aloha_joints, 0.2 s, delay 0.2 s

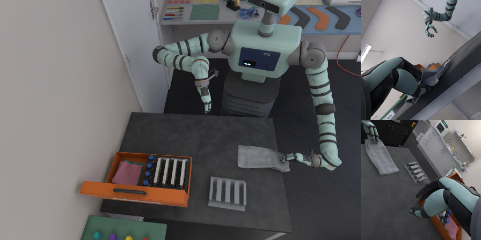R joints 60 75 -35 134 98 -90 71, 426 -180 222, 0 0 -100, 88 47 0, 24, tips 13 21 105, 18 57 105, 4 58 105. L joints 20 32 0 71 149 -91 -67, 484 238 19, 24 -75 -62, -19 59 -79, 6, tips 13 -27 105, 18 -46 106, 4 -44 106. Torso joints 244. Base. Camera 1053 -14 1010, -53 -27 -80, -35 93 -8
[0.349, 0.567, 0.001, 1.240, 2.597, -1.584, -1.172, 0.07, 0.013, -0.027, 0.105, 0.018, -0.046, 0.106, 0.004, -0.044, 0.106, 1.046, 1.302, -0.618, 2.338, 1.713, -1.579, 1.239, 0.30, 0.013, 0.021, 0.105, 0.018, 0.057, 0.105, 0.004, 0.058, 0.105, 0.244, 0.000, 0.000, 0.000]

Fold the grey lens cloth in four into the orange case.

[0.349, 0.566, 0.002, 1.231, 2.601, -1.591, -1.177, 0.00, 0.013, -0.035, 0.105, 0.018, -0.038, 0.104, 0.004, -0.038, 0.105, 1.046, 1.301, -0.618, 2.338, 1.713, -1.579, 1.239, 0.30, 0.013, 0.021, 0.105, 0.018, 0.057, 0.105, 0.004, 0.058, 0.105, 0.244, 0.000, 0.000, 0.000]
